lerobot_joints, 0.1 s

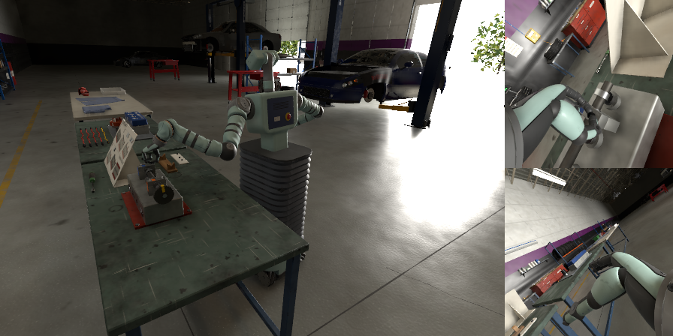R joints -6 73 -23 111 23 35 97, 402 -275 149, 21 98 -5, 98 -20 9, 81, tips 13 -10 103, 18 89 104, 3 90 105. L joints -32 40 73 101 82 -96 37, 109 729 166, 0 0 -100, -56 -83 0, 1, tips 16 -28 91, 16 -47 92, 5 -38 53. Torso joints 228. Base. Camera -1099 1230 666, 66 -64 -38, -69 -72 2
{"right_j1.pos": -6.3, "right_j2.pos": 73.1, "right_j3.pos": -23.4, "right_j4.pos": 111.3, "right_j5.pos": 23.4, "right_j6.pos": 35.1, "right_j7.pos": 97.5, "right_grip.pos": 100, "right_thumb_x.pos": 12.6, "right_thumb_y.pos": -10.3, "right_thumb_z.pos": 103.3, "right_index_x.pos": 17.8, "right_index_y.pos": 89.0, "right_index_z.pos": 104.3, "right_middle_x.pos": 3.4, "right_middle_y.pos": 89.6, "right_middle_z.pos": 105.3, "left_j1.pos": -31.9, "left_j2.pos": 40.4, "left_j3.pos": 72.9, "left_j4.pos": 100.9, "left_j5.pos": 81.7, "left_j6.pos": -95.7, "left_j7.pos": 36.5, "left_grip.pos": 1, "left_thumb_x.pos": 15.7, "left_thumb_y.pos": -28.4, "left_thumb_z.pos": 91.0, "left_index_x.pos": 16.1, "left_index_y.pos": -46.7, "left_index_z.pos": 91.7, "left_middle_x.pos": 5.4, "left_middle_y.pos": -37.6, "left_middle_z.pos": 52.9, "t1.pos": 227.9, "forward.pos": 0.0, "left.pos": 0.0, "turn_left.pos": 0.0}

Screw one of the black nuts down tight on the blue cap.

{"right_j1.pos": -6.3, "right_j2.pos": 73.1, "right_j3.pos": -23.4, "right_j4.pos": 111.3, "right_j5.pos": 23.4, "right_j6.pos": 35.1, "right_j7.pos": 97.5, "right_grip.pos": 100, "right_thumb_x.pos": 12.6, "right_thumb_y.pos": -10.3, "right_thumb_z.pos": 103.3, "right_index_x.pos": 17.8, "right_index_y.pos": 89.0, "right_index_z.pos": 104.3, "right_middle_x.pos": 3.4, "right_middle_y.pos": 89.6, "right_middle_z.pos": 105.3, "left_j1.pos": -32.0, "left_j2.pos": 40.3, "left_j3.pos": 72.9, "left_j4.pos": 101.3, "left_j5.pos": 81.7, "left_j6.pos": -95.7, "left_j7.pos": 36.7, "left_grip.pos": 0, "left_thumb_x.pos": 15.7, "left_thumb_y.pos": -31.4, "left_thumb_z.pos": 90.0, "left_index_x.pos": 16.1, "left_index_y.pos": -43.7, "left_index_z.pos": 90.7, "left_middle_x.pos": 5.4, "left_middle_y.pos": -37.6, "left_middle_z.pos": 52.8, "t1.pos": 227.9, "forward.pos": 0.1, "left.pos": 0.0, "turn_left.pos": 0.0}
